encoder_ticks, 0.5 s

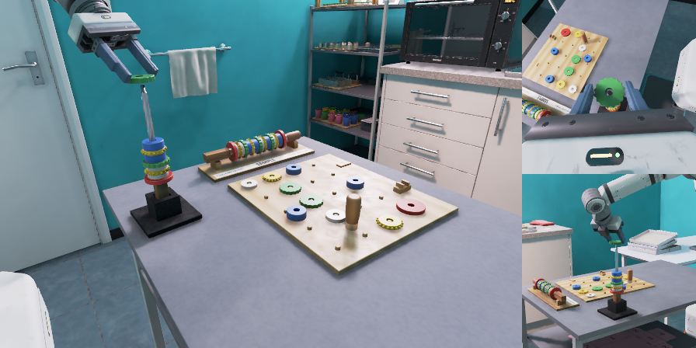R joints -59 23 91 -36 94 -49, 411 324 311, 29 -64 -71, -91 -41 -1, 53. Torso joints 443. Base. Camera 227 -328 389, 51 75 -42, 81 -58 -4
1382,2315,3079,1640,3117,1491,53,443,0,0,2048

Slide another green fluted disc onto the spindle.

1385,2331,3113,1640,3075,1519,43,443,0,0,2048
